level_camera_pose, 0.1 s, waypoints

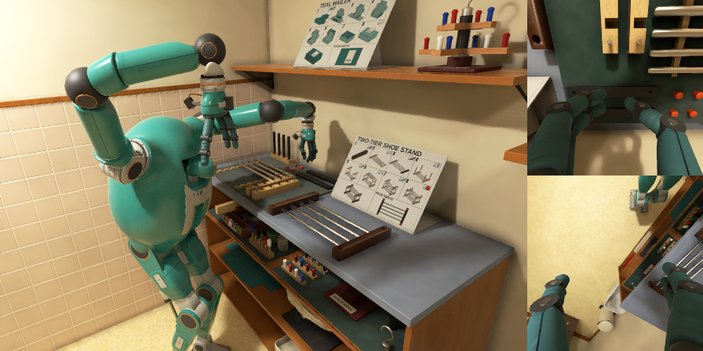R -120 233 797, 0 100 -1, 33 0 94, 126, tips 0 -75 146, 12 74 147, -12 74 147. L 192 505 1544, 0 100 -1, -48 1 88, 25, tips 0 22 145, 12 -21 147, -12 -20 147. Base. Camera 1485, -1 36 93, 100 4 0
R470558449500600499533500594126t500500500i500500500m500500500 L548626636500600499452501588025t500500500i500500500m500500500 B500500500

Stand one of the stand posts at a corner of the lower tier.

R470558449500600500534500594126 L548626636500600499452501588026m500499500 B443552522
